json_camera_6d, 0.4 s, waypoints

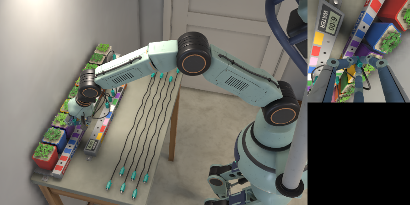R -305 73 1231, -39 53 75, -88 -45 -14, 7, tips 0 -12 143, 10 5 144, -9 6 144. Base. Camera 1909, 0 -67 -74
{"arm": {"position": [-0.305, 0.073, 1.231], "rotation": [-0.264, 0.714, -0.648, -0.881, -0.451, -0.138], "gripper": 0.007, "thumb": [0.000, -0.012, 0.143], "index": [0.010, 0.005, 0.144], "middle": [-0.009, 0.006, 0.144]}, "base": [0.000, 0.000, 0.000]}

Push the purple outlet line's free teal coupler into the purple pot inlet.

{"arm": {"position": [-0.304, 0.098, 1.257], "rotation": [-0.255, 0.721, -0.645, -0.881, -0.449, -0.153], "gripper": 0.037, "thumb": [0.000, 0.014, 0.125], "index": [-0.030, -0.013, 0.104], "middle": [0.031, -0.014, 0.103]}, "base": [0.000, 0.000, 0.000]}
